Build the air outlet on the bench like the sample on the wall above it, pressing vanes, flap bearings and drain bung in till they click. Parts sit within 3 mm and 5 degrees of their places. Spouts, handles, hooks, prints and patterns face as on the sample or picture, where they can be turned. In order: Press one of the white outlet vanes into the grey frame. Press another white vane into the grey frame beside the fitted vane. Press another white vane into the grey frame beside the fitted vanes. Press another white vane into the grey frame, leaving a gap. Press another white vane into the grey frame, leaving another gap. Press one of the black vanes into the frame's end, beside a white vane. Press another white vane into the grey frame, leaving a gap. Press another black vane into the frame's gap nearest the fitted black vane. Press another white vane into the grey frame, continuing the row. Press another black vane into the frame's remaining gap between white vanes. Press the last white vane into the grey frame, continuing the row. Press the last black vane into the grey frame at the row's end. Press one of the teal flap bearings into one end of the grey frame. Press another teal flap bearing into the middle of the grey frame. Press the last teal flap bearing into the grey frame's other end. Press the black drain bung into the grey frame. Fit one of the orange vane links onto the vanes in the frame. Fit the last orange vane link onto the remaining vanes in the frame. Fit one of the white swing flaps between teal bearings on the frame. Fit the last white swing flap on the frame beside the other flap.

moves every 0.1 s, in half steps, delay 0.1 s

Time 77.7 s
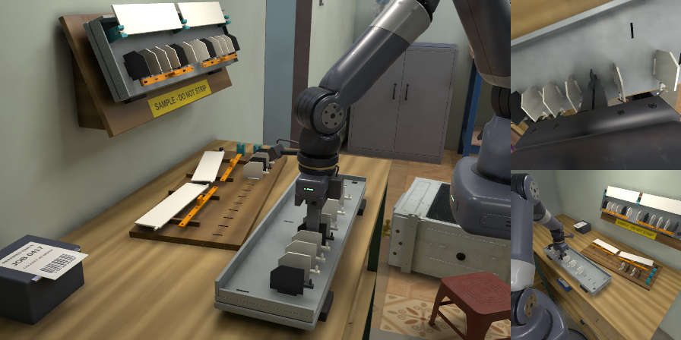C520 R524600446500600500534500594001e575479467

hold
hold
hold
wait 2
R500498502
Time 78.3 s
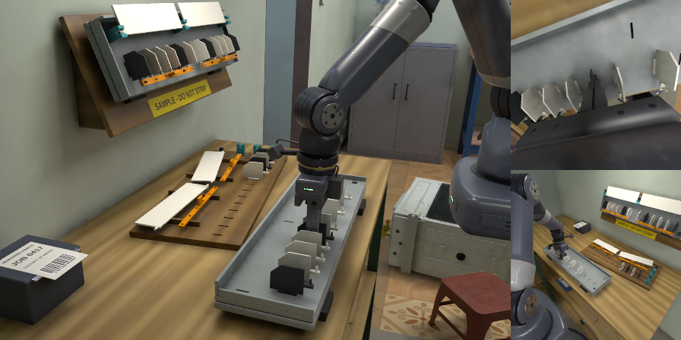C520 R524600446500600500534500594001e576479467

R500496502
hold
R502494500
hold
hold
R500496500500500500522
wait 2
R504494502
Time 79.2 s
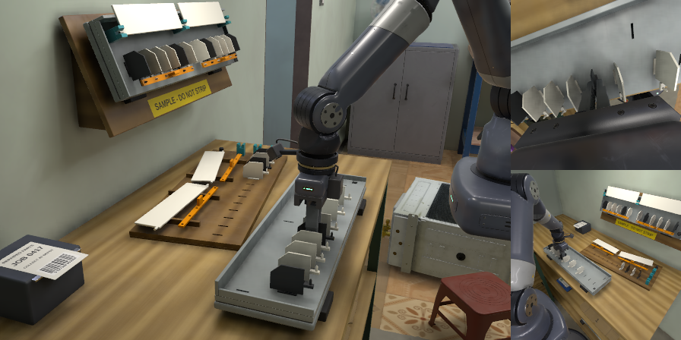C520 R523600445500600500534500594015e576478467

R504472502
R502446506
R495426524
R490426548
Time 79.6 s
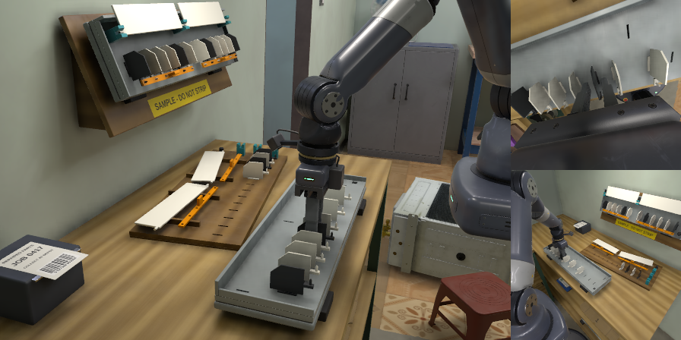C520 R523592446500600500534500594023e581473470

R480446583
R472472613500498500500
R470490627500496500500
R470496627500496500500
